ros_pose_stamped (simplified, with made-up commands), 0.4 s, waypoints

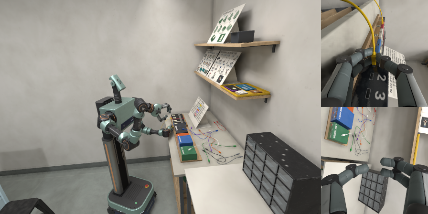R 601 -157 1339, 46 73 -51, 33 40 86, 21, tips 0 -19 129, 12 19 131, -12 19 131. L 354 494 868, -10 98 -20, 6 20 98, 2, tips 0 9 145, 12 -10 147, -12 -10 147. Base. Camera 1018 -1140 1800, -41 84 -35, 91 41 -8
right_pose: {position: {x: 0.6011, y: -0.1572, z: 1.3394}, orientation: {x: 0.268, y: 0.827, z: 0.479, w: 0.121}}
right_gripper: {position: 0.0211}
right_thumb: {thumb_x: 0.0000, thumb_y: -0.0195, thumb_z: 0.1294}
right_index: {index_x: 0.0115, index_y: 0.0188, index_z: 0.1309}
right_middle: {middle_x: -0.0115, middle_y: 0.0186, middle_z: 0.1307}
left_pose: {position: {x: 0.3542, y: 0.4943, z: 0.8682}, orientation: {x: 0.007, y: -0.773, z: -0.631, w: 0.060}}
left_gripper: {position: 0.0019}
left_thumb: {thumb_x: 0.0000, thumb_y: 0.0089, thumb_z: 0.1452}
left_index: {index_x: 0.0115, index_y: -0.0097, index_z: 0.1469}
left_middle: {middle_x: -0.0115, middle_y: -0.0105, middle_z: 0.1469}
base: {forward: 0.0000, left: 0.0000, turn_left: 0.000}

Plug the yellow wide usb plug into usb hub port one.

right_pose: {position: {x: 0.6019, y: -0.1566, z: 1.3391}, orientation: {x: 0.268, y: 0.827, z: 0.479, w: 0.122}}
right_gripper: {position: 0.0210}
right_thumb: {thumb_x: 0.0000, thumb_y: -0.0193, thumb_z: 0.1295}
right_index: {index_x: 0.0115, index_y: 0.0188, index_z: 0.1304}
right_middle: {middle_x: -0.0115, middle_y: 0.0184, middle_z: 0.1305}
left_pose: {position: {x: 0.3585, y: 0.4971, z: 0.8691}, orientation: {x: -0.010, y: -0.785, z: -0.618, w: 0.046}}
left_gripper: {position: 0.0000}
left_thumb: {thumb_x: 0.0000, thumb_y: -0.0095, thumb_z: 0.1350}
left_index: {index_x: 0.0115, index_y: 0.0069, index_z: 0.1393}
left_middle: {middle_x: -0.0115, middle_y: 0.0054, middle_z: 0.1399}
